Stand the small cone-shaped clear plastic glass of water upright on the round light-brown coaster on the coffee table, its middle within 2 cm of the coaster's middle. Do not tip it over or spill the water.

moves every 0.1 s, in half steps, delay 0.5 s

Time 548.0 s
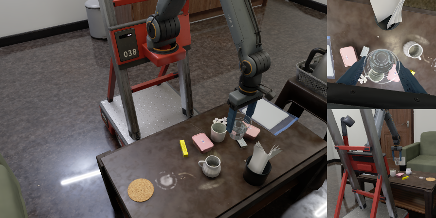C541 R565678431500600500414501449082e527531493

R402500451499500502497
R402500451499500502497
R402498451499500502497
R402498451
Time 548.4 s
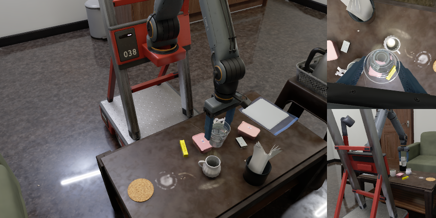C541 R543678421501600501414501449082e517530489

R402498451499500502497
R399500452499500502497
R401500453499500502497
R402502451499500502497
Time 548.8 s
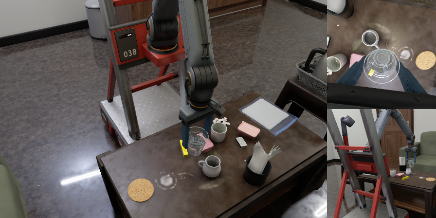C541 R522678411501600500414501449082e508532484

R402506451
R410522455499500502497
R425542463499500502497
R446558474499500502497
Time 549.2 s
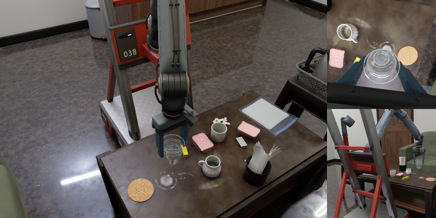C541 R500678401501600501414501449082e499535478

R466568482499502502497
R484560492499500502497
R493542496499500502497
R500520500
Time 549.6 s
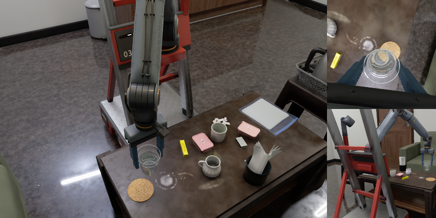C541 R481683392501600501414501449082e490542470

R502508501
hold
hold
R500500500
